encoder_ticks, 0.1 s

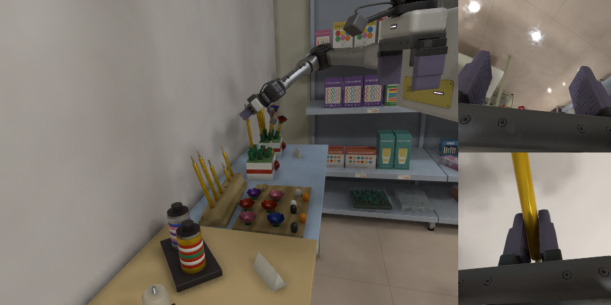R joints 104 69 -123 109 27 -53 -89, 586 -457 286, 77 -28 -57, 34 94 0, 13. L joints 112 73 -83 130 113 -106 61, 342 327 466, 0 0 -100, 0 -100 0, 94. Torso joints 403. Base. Camera 644 832 525, 2 -95 -30, -100 1 -9
3231,2835,643,3292,2353,1440,1034,13,3320,2880,1101,3531,3338,838,2743,94,403,0,0,2048

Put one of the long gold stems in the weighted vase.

3223,2833,643,3289,2345,1443,1042,11,3320,2879,1101,3531,3338,838,2743,94,403,0,0,2048
